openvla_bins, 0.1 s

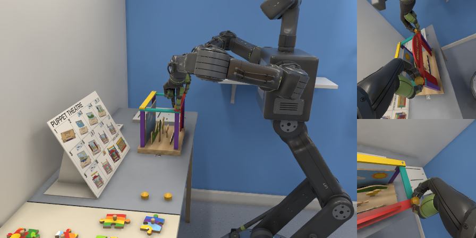R 23 -142 1615, -3 95 32, -65 -27 71, 17, tips 11 31 123, 24 61 124, 6 65 125, -10 43 56, -22 41 51. L -7 -56 1361, -3 94 33, 22 33 -92, 16, tips 16 -32 124, 24 -65 126, 6 -61 124, -10 -43 56, -22 -42 51. Base. Camera 1413, 2 -95 -32

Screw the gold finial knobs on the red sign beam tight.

128 128 128 128 131 129 6 128 128 128 128 128 128 128 128 128 128 128 128 128 128 128 128 128 128 127 132 129 4 128 128 128 128 128 128 128 127 129 128 128 128 128 128 128 128 128 128
